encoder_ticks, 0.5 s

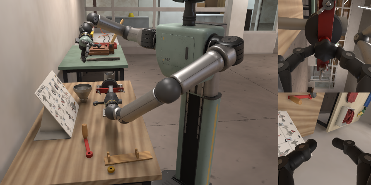R joints 99 115 -77 113 -71 48 30, 374 -452 392, 47 68 -56, -1 64 76, 24, tips 0 -22 145, 23 100 131, 0 20 146, -23 101 131. L joints 73 -7 -127 73 34 41 -98, 306 -320 198, -57 -82 3, 1 3 100, 28, tips 0 24 145, 23 -78 145, 0 -22 146, -23 -78 145. Torso joints 716. Base. Camera 1074 724 696, -64 -68 -36, -73 69 1
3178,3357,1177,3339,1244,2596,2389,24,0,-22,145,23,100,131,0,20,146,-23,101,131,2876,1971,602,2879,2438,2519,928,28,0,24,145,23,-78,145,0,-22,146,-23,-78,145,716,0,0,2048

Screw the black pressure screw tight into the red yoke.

3178,3357,1177,3339,1244,2596,2389,24,0,-22,144,23,104,128,0,21,146,-23,103,129,2881,1949,572,2847,2489,2531,539,13,0,9,140,23,-78,145,0,0,138,-23,-78,145,715,0,0,2048
